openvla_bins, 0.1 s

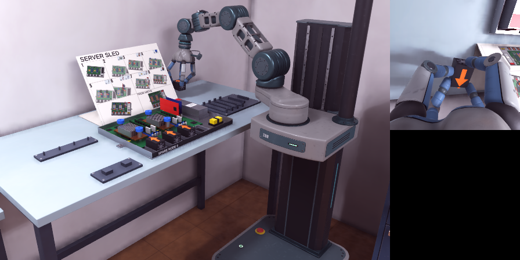R -67 -237 1846, -11 95 29, -99 -8 -11, 44, tips 0 -15 154, 43 0 157, 0 48 157, -24 0 156. Base. Camera 584, 0 -92 -39

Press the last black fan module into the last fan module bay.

145 128 118 128 127 127 46 128 128 128 128 128 128 128 128 128 128 129 128 128 128 128
